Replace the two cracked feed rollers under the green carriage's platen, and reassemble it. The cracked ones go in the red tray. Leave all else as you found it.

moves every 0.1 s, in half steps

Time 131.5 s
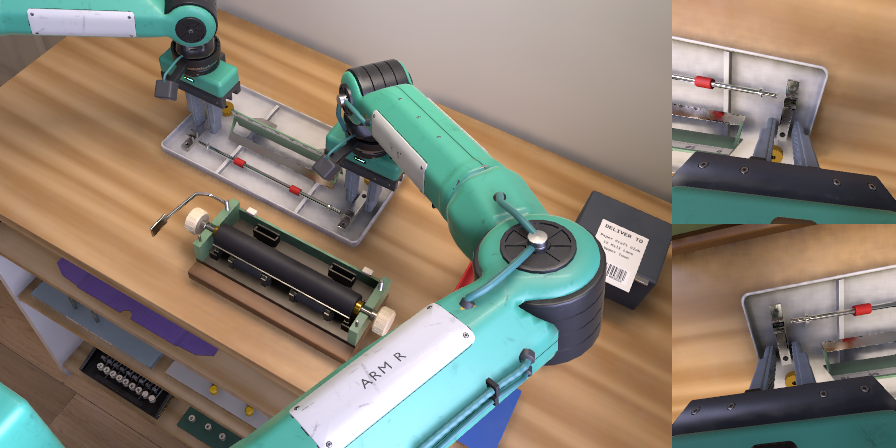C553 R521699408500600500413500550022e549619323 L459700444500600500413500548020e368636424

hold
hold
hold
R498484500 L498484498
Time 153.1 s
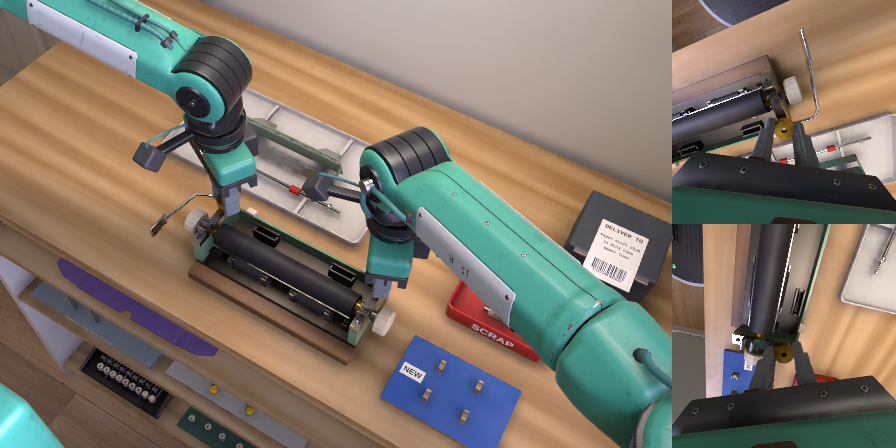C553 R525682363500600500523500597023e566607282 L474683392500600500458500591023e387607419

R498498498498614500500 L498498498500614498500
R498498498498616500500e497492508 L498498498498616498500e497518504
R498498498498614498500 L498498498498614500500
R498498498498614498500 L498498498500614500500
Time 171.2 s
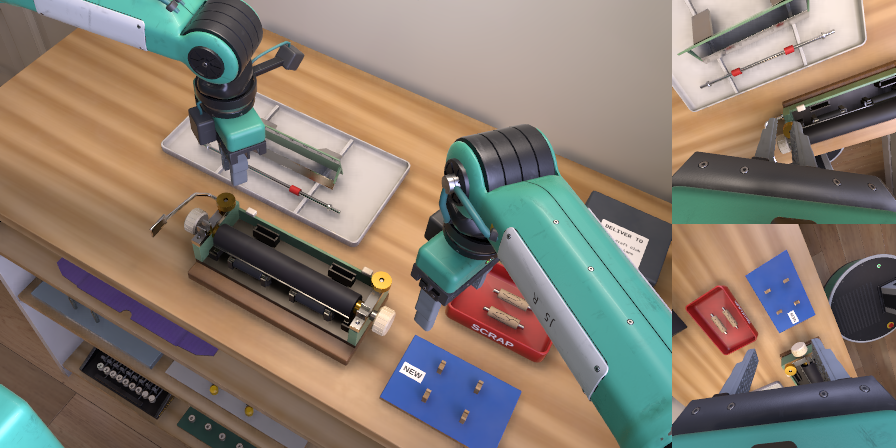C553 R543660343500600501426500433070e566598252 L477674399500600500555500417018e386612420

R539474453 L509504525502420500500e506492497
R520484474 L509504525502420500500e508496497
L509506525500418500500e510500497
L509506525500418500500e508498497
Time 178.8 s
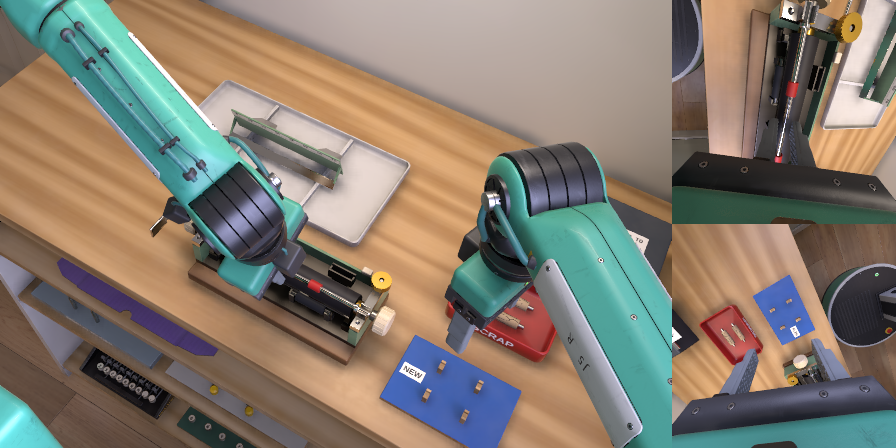C553 R548657337500600500426500433070e566601245 L494684368517594530546466582018e416599404

hold
L496492497
L491470493e494480497
L487448494e486468498
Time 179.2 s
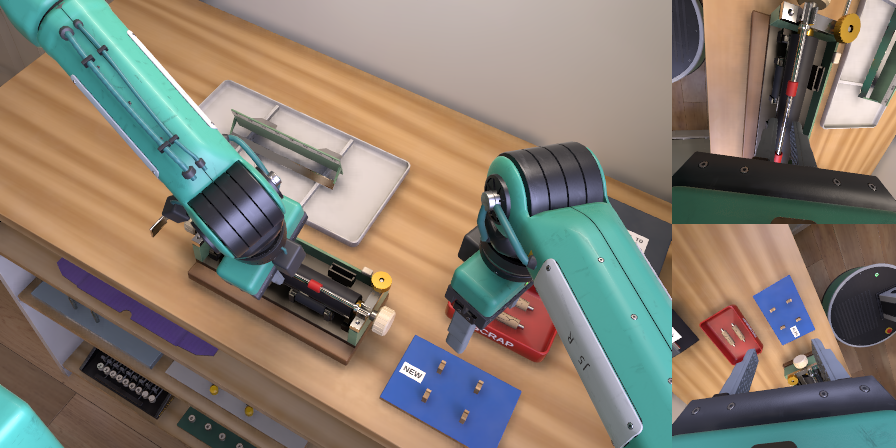C553 R548657337500600500426500433070e566601245 L494681367517594530546466582018e416598404

L486446528e466474512
L486460571498500502506e448490527
L488480601e439506536
L489492610498500500500e443512533
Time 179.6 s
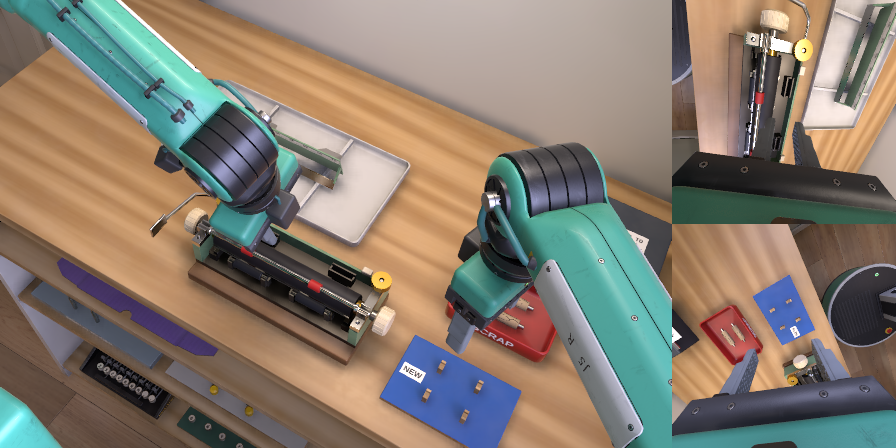C553 R548657337500600500426500433070e566601245 L491673379516594529546467582024e406594409

L491498610498500500500e448514529
L491496610
L491498610500500502500
L491500612500500502500
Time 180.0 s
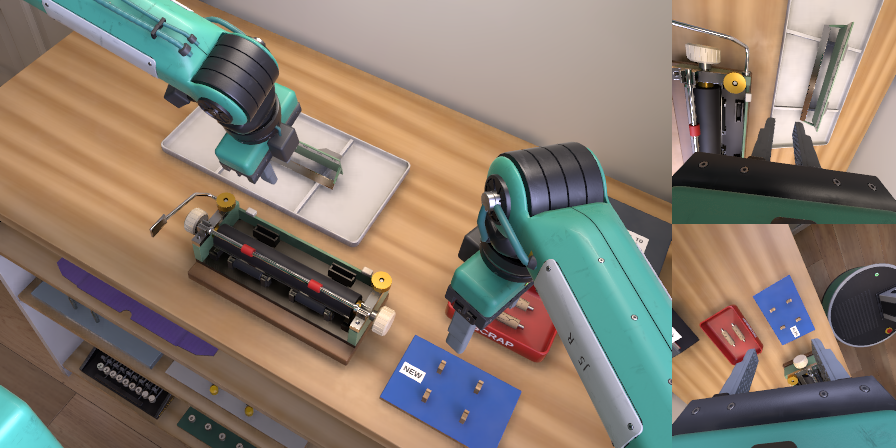C553 R548657336500600500426500433070e566601245 L490673403515595528546468583024e395598415

L491506610e470522516
L494514602498500500500e478524513
L498530574
L502538545
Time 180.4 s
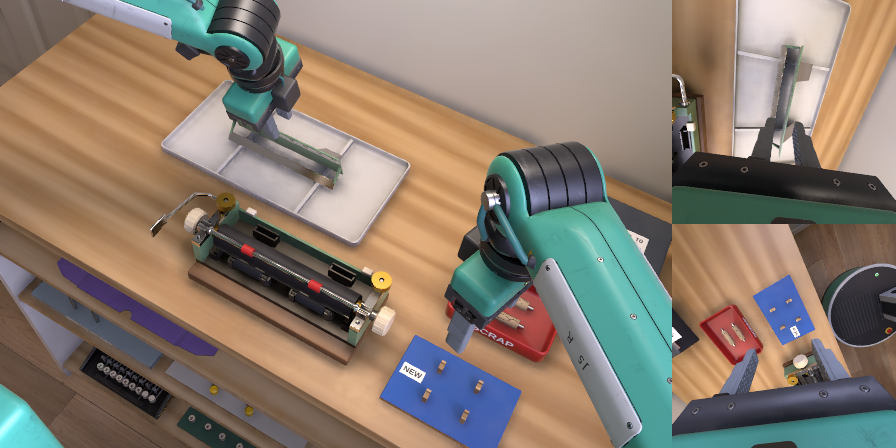C553 R548657337500600500426500433070e566601245 L489676424515595526547470583024e391603418

L502528516
hold
L498498498
hold
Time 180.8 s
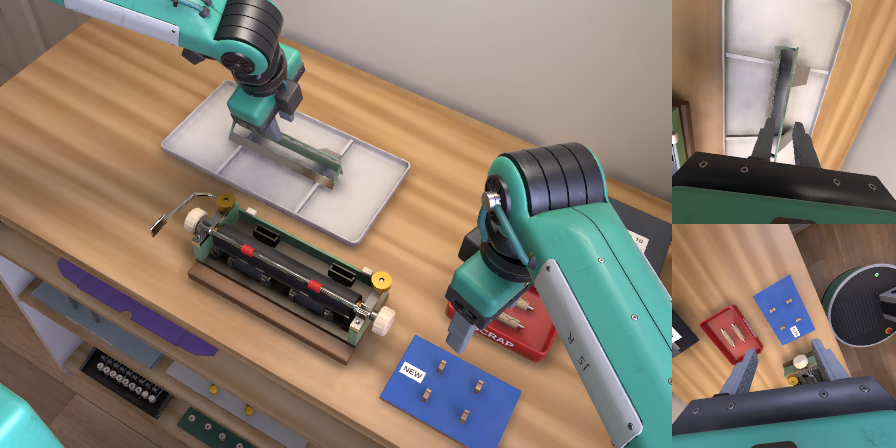C553 R548657336500600500426500433070e566601245 L490680426515595526547470583024e391605418

L498502500
L499518504
L503534508
L505540511
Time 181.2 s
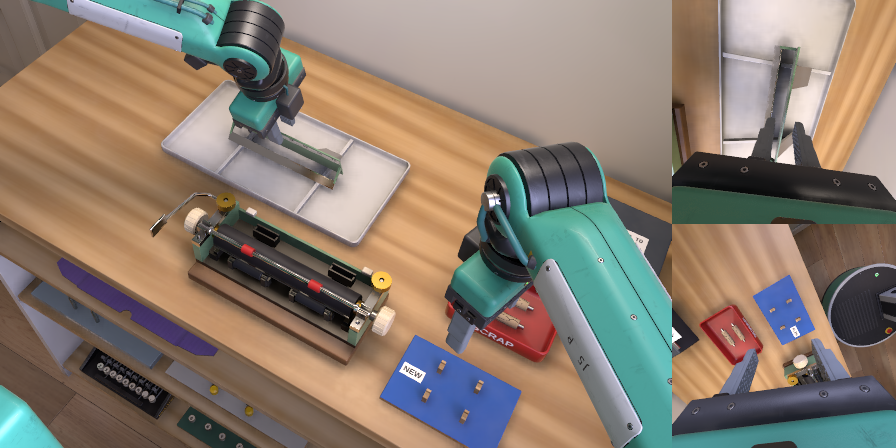C553 R548657336500600500426500433070e566601245 L490683427515595526547470583024e392608418

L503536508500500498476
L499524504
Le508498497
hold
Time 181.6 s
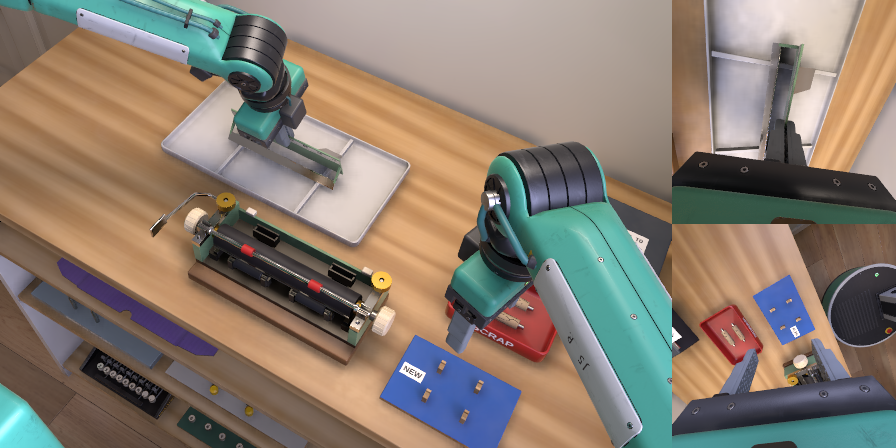C553 R548657336500600500426500433070e566601245 L491689429516595527546469583001e393610418

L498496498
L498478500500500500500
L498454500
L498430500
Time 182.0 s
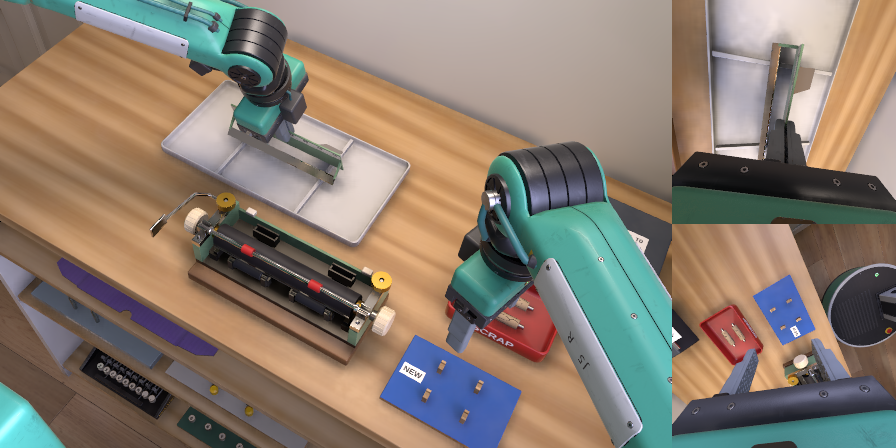C553 R548657337500600500426500433070e566601245 L491685429515595527546469583002e393608418

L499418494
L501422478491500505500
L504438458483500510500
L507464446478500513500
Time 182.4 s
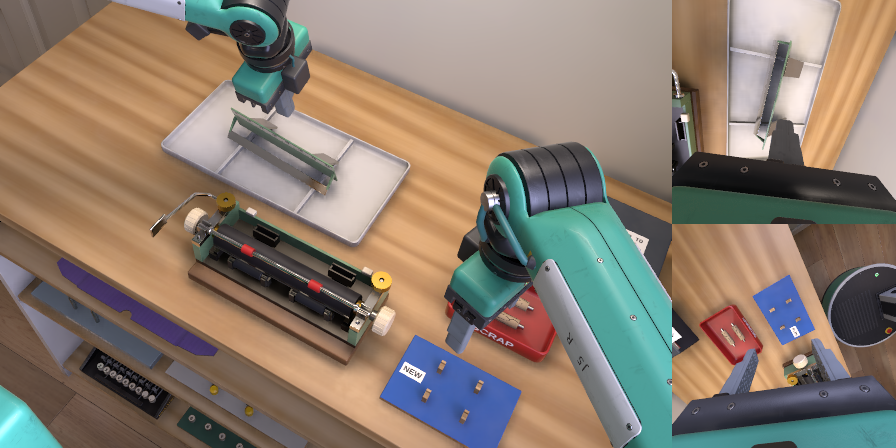C553 R548657336500600500426500433070e566601245 L492670424512597521547476585000e393602417

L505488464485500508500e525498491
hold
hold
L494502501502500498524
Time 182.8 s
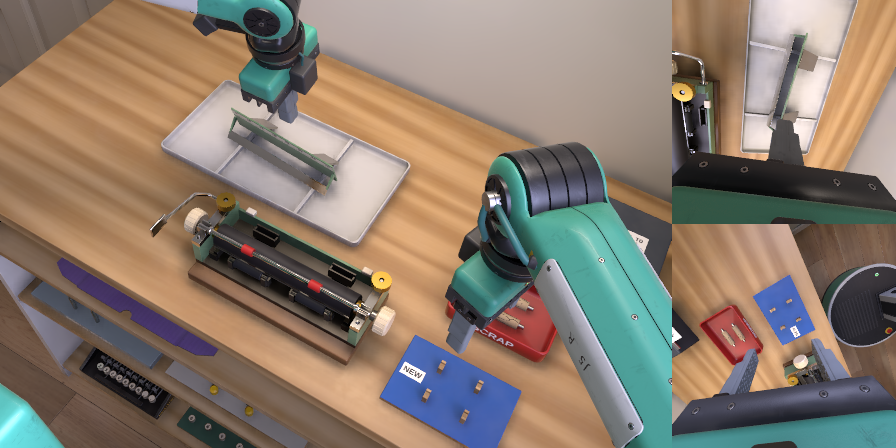C553 R548657337500600500426500433070e566601245 L493669420509599514548483586000e396601415

L489522509507506495500
L480542517513512492500
L475552523517512490500
L477548519515512490500
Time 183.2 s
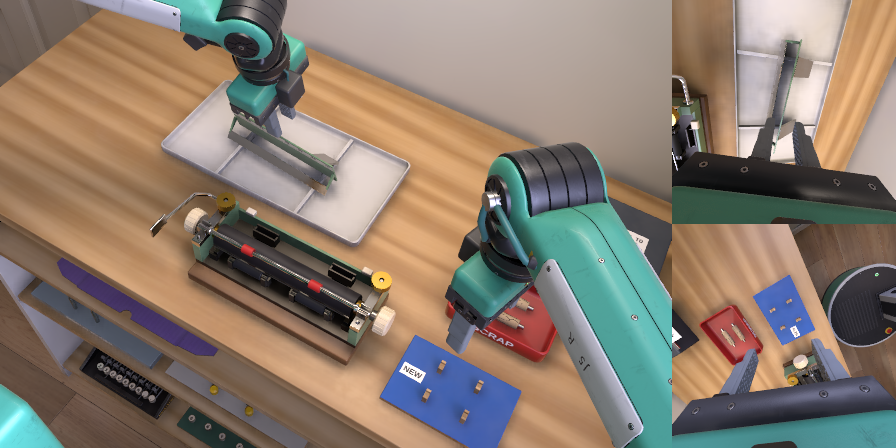C553 R548657336500600500426500433070e566601245 L490675423514597520552476582024e391604418

L487528510509508493500
hold
L498498500
hold
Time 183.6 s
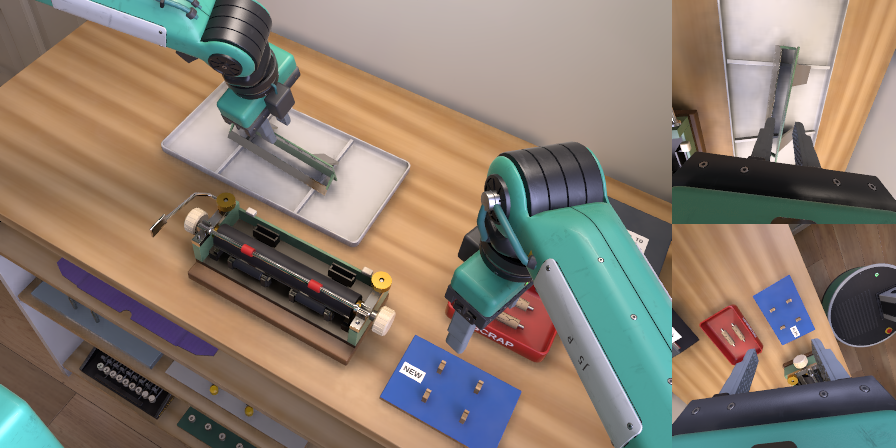C553 R548657336500600500426500433070e566601245 L489680425518595525554469578024e388606419

hold
hold
L496498499
L496498499
L496498499
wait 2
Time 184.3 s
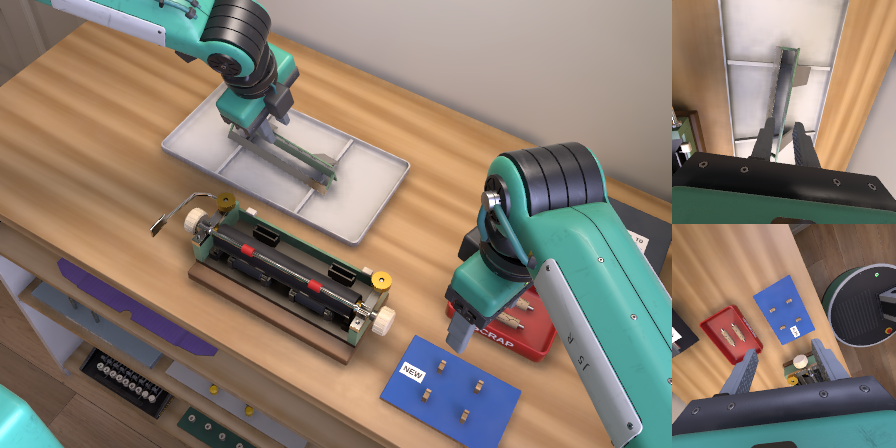C553 R548657337500600500426500433070e566601245 L488680425518595525554469578024e388606419

L501516504e512504498
L505534511e518516498
L506542513
L505538511500500500476
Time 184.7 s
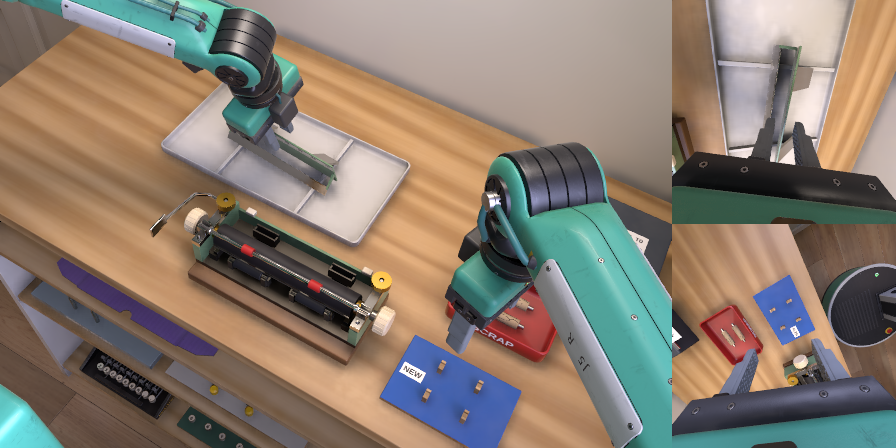C553 R548657337500600500426500433070e566601245 L490687427518595525554469578024e390608419

L501522504
L500506500
hold
L498496498
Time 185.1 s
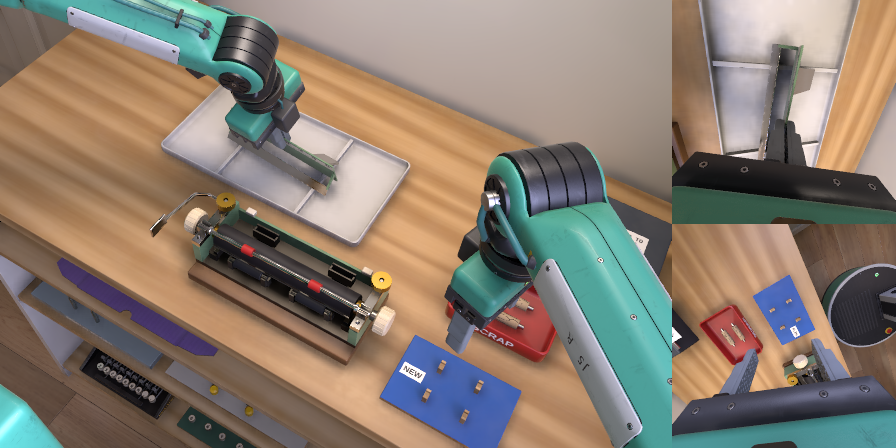C553 R548657336500600500426500433070e566601245 L490689428518595525554469578001e391610419

L498478500
L498454500
L496430499
L497420494e495462493
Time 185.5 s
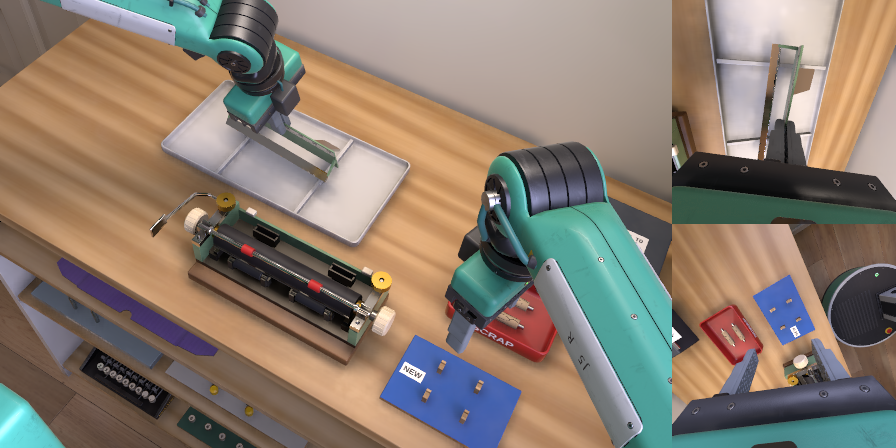C553 R548657337500600500426500433070e566601245 L490681428518595525554469578001e389607419

L501422480494500503500e505464491
L508434459483498510500e524476487
L513460433472496516500e544496486
L516484413463496521500e559512484
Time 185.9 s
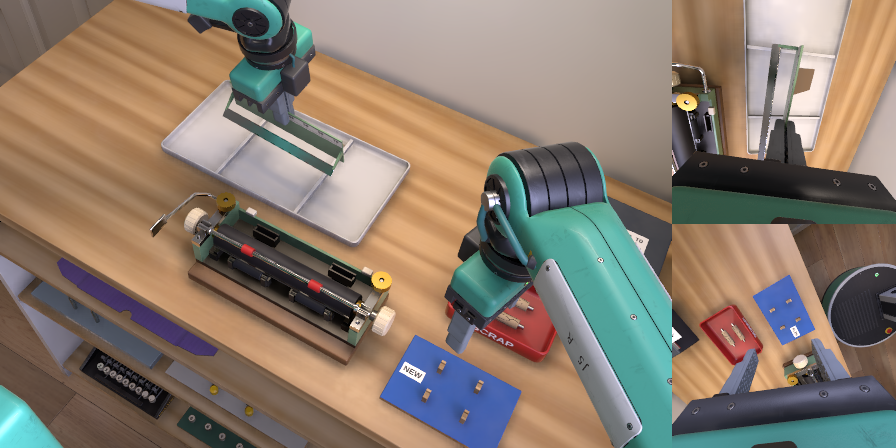C553 R548657336500600500426500433070e566601245 L492668417509599510555486583001e393601416

L517496405461496523500e567522481
L517498405460494525500e565530478
L515496403460494525500e566532477
L515496401460494525500e570534473
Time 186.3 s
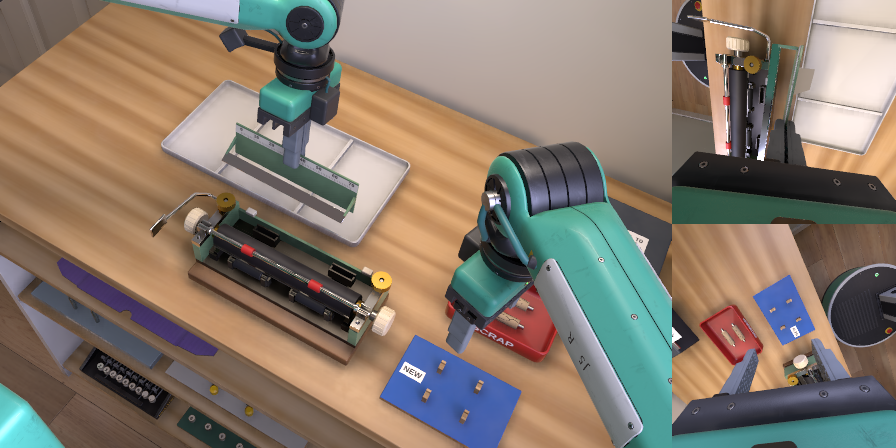C553 R548657337500600500426500433070e566601245 L496668396491598481551521584001e406606412

L517494403460496525500e566540471
L516496409462496525500e565544468
L511508433471496518500e552538475
L506518456482498512500
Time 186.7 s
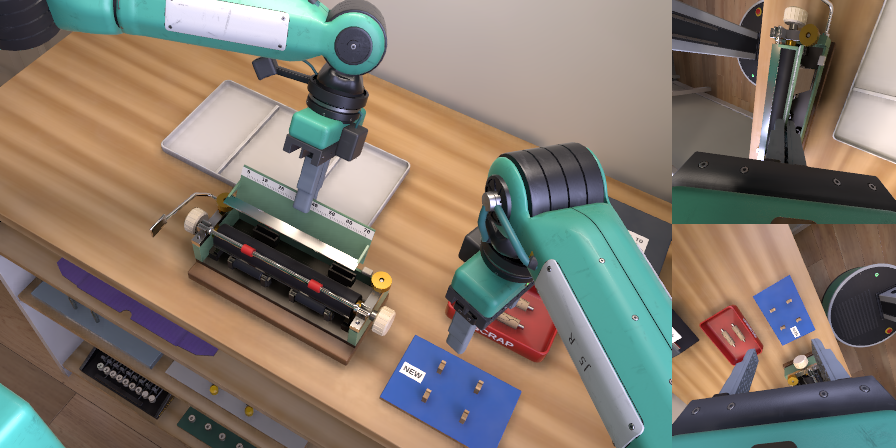C553 R548657336500600500426500433070e566601245 L500668381477589459543546577001e418614406

L501514480491498505500
L499504494
hold
L496498499
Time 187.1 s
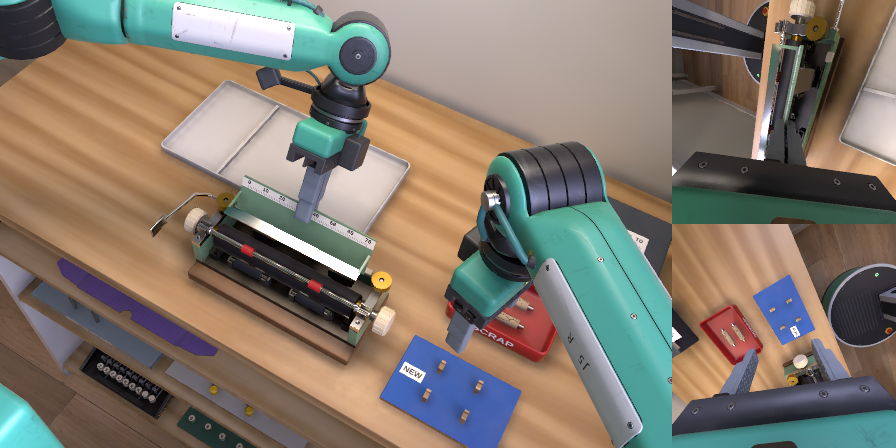C553 R548657337500600500426500433070e566601245 L500671378476586456542550576001e420616406

L496500499
L496508501
L494516503500502500500
L494518503
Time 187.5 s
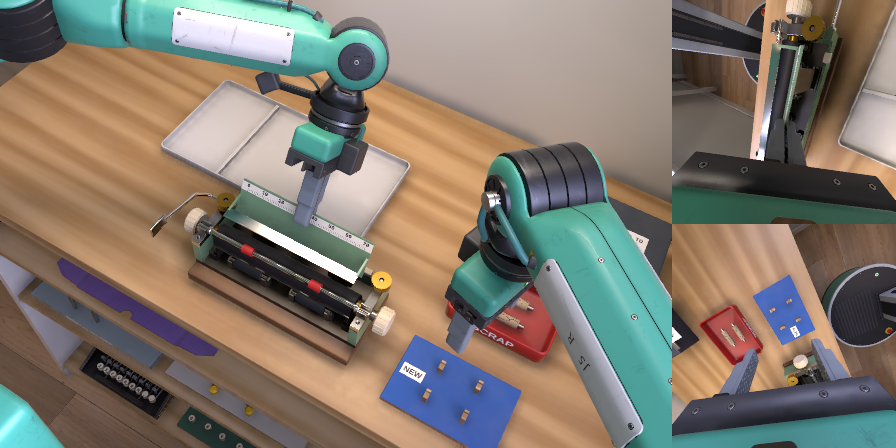C553 R548657336500600500426500433070e566601245 L500673379476586456542550575001e420617406

L496514501
L496510501
L496506499
L498506498
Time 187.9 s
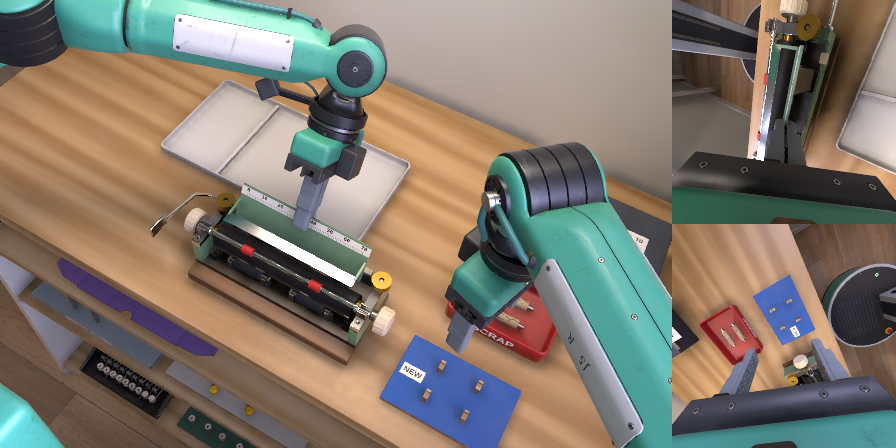C553 R548657337500600500426500433070e566601245 L499676379475586456542550575001e420619406

L500506498
L498508498502500498500
L496510499
L494514499502500498500
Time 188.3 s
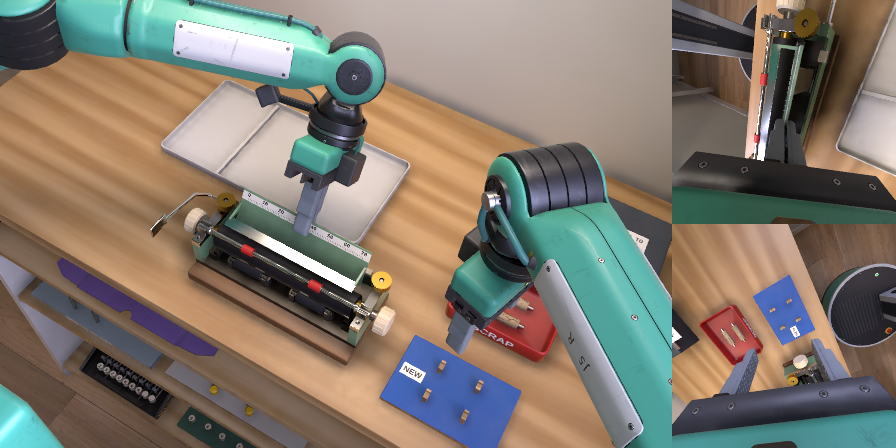C553 R548657336500600500426500433070e566601245 L499678379476587457543549576001e420620406

L496514499502500498500
L496508497
hold
hold
hold
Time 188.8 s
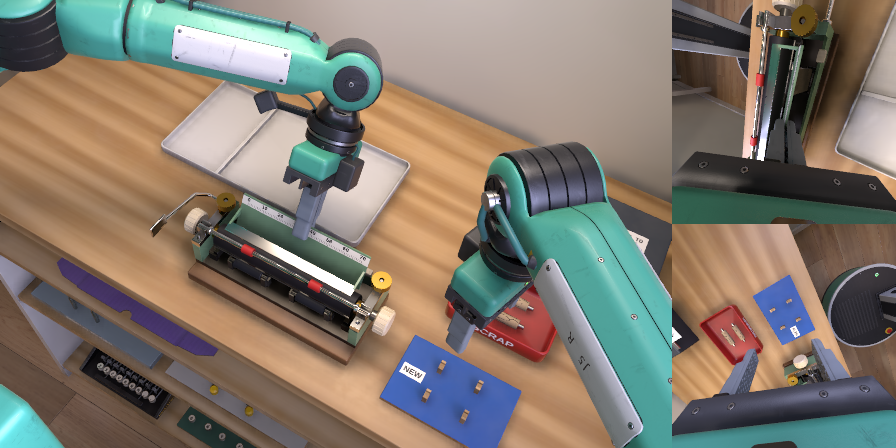C553 R548657337500600500426500433070e566601245 L499680379477588458543548576001e419621406

hold
L498498498
hold
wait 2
L496500499502500500523
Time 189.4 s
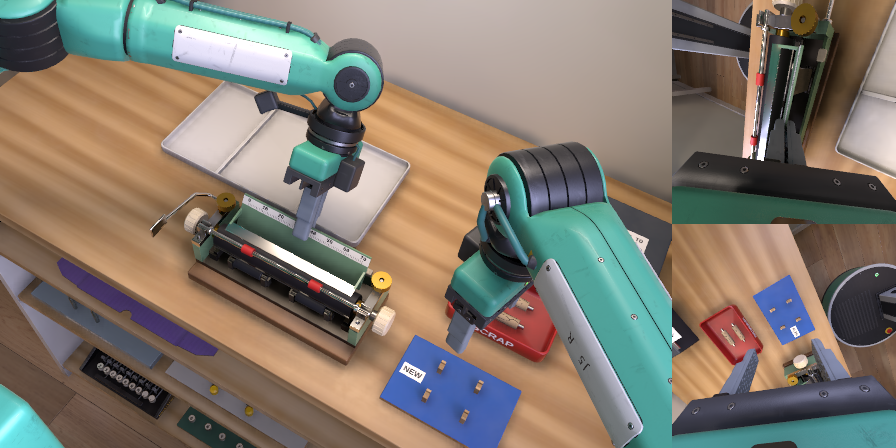C553 R548657337500600500426500433070e566601245 L499680379476588458543548576001e420621406

hold
L496498497500500500500
Le504496497
L501486506
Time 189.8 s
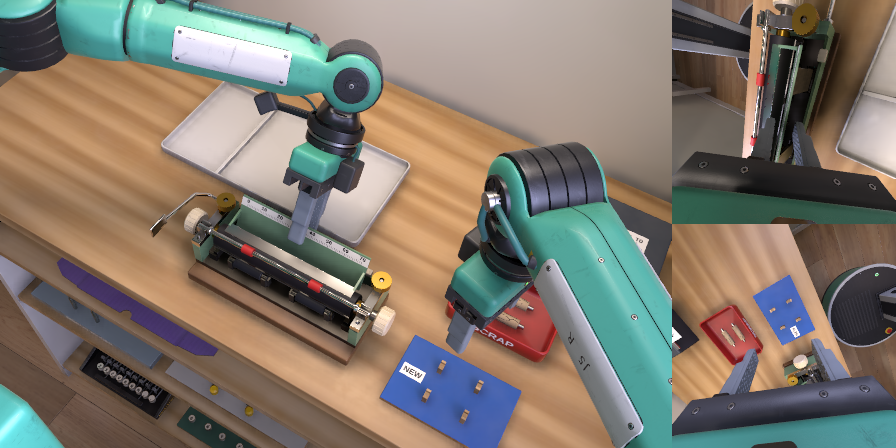C553 R548657337500600500426500433070e566601245 L499680378476588458543548576024e420621406

L508462517
L502440529502500498500
L486426541504500497500e483460506
L457428547511500493540e457446522
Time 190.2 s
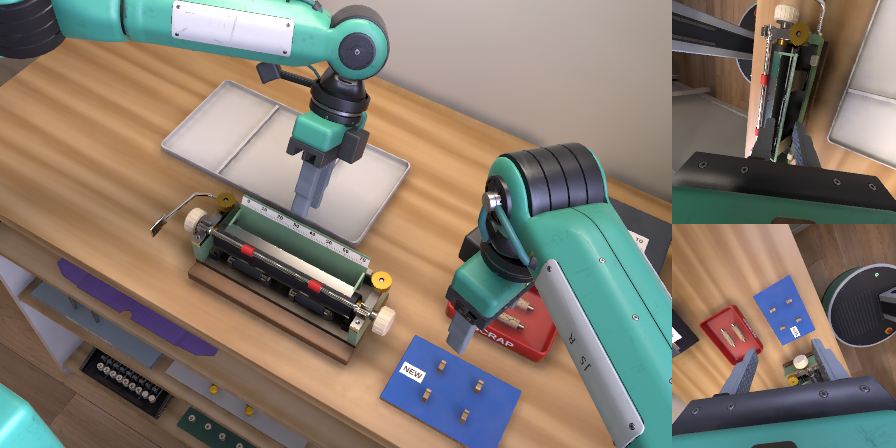C553 R548657336500600500426500433070e566601245 L500672383477588459543547577024e418615406

L426448543515500492540e424450538
L406466540517500490540e399456545
L398476537520500489522
L400476535520500489500
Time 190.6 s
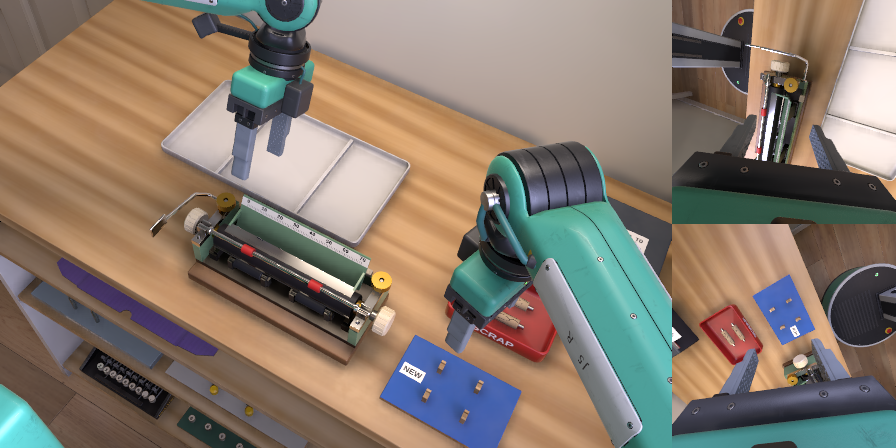C553 R548657337500600500426500433070e566601245 L485662392483594469546535582070e398604415

L400476535519500490500
L400476535517500490500e391470518
L400476535517500490500
L409478530517500492500
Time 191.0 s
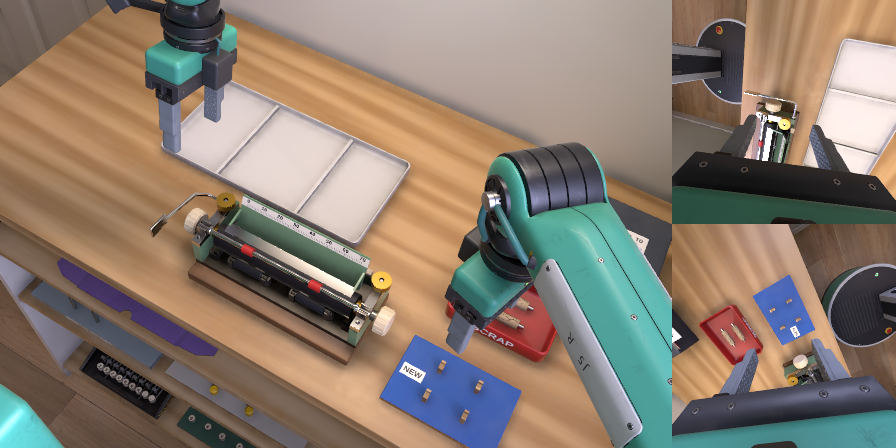C553 R548657336500600500426500433070e566601245 L462657401492598485548517586069e374598420

L428482525513500494500
L453488516509502495500
hold
hold
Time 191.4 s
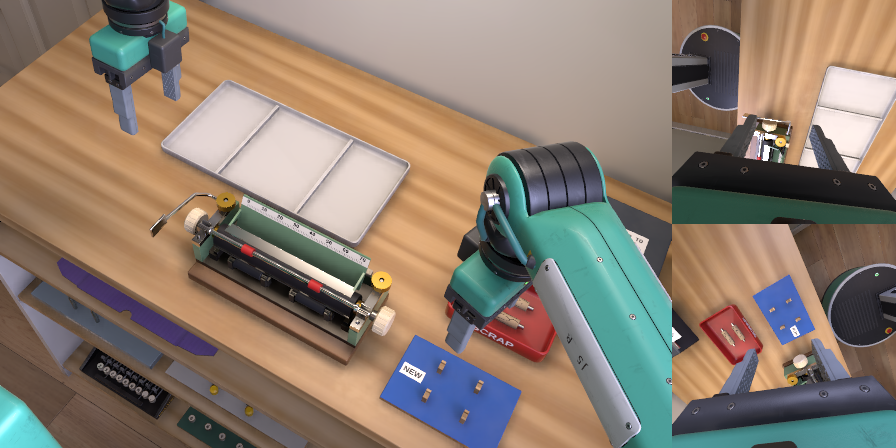C553 R548657337500600500426500433070e566601245 L451654405496600492549509587069e361597420

hold
hold
hold
hold
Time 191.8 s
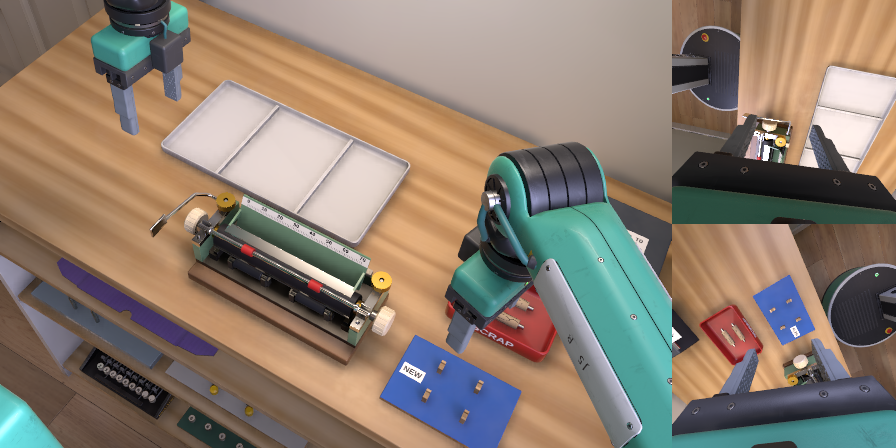C553 R548657337500600500426500433070e566601245 L452654404495600492549509586069e361597420

hold
hold
hold
hold
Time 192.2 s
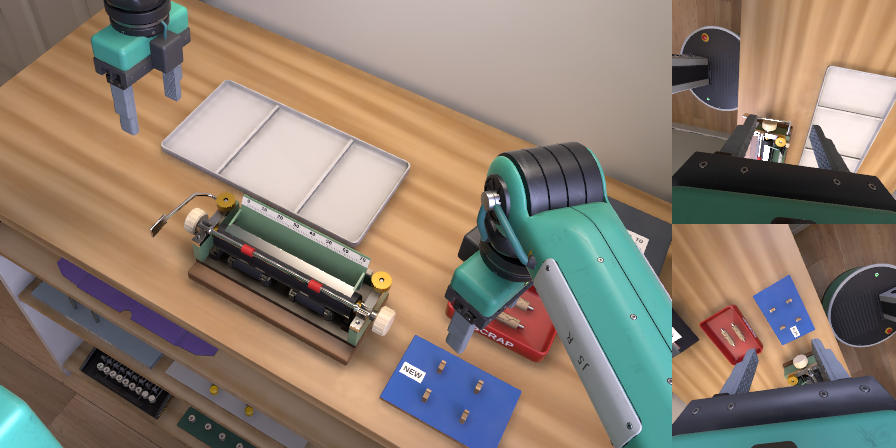C553 R548657337500600500426500433070e566601245 L451654404495600492549509587069e361597420

hold
hold
hold
hold
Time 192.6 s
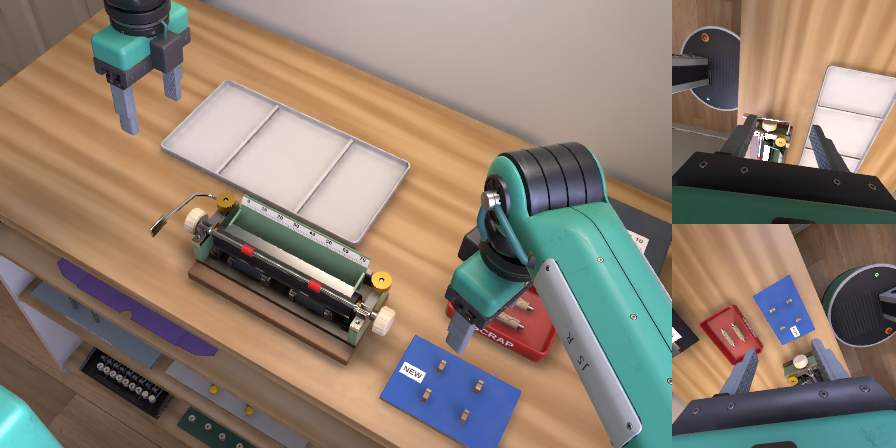C553 R548657337500600500426500433070e566601245 L451654404495600492549509587069e361597420

done
